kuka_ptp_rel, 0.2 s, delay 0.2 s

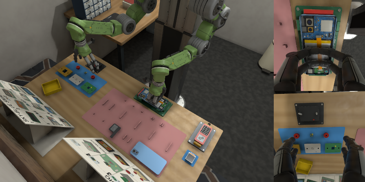R joints 14 -30 76 68 115 154 11, 425 -285 106, 0 0 -100, 0 100 0, 126, tips 18 -74 147, 18 74 147, -18 74 147, -18 -74 147. L joints -9 -52 67 87 46 -129 56, 330 155 20, 0 0 -100, -100 0 0, 0, tips 18 5 129, 18 -5 129, -18 -5 129, -18 5 130. Torso joints 693. Base. Camera 894 444 889, -50 -37 -79, -61 79 1

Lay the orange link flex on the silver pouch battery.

R: PTP_REL {A1 0.03, A2 -0.07, A3 0.02, A4 0.06, A5 0.01, A6 0.00, A7 -0.02}
L: PTP_REL {A1 0.00, A2 -0.89, A3 1.50, A4 0.24, A5 0.91, A6 -1.41, A7 0.92}
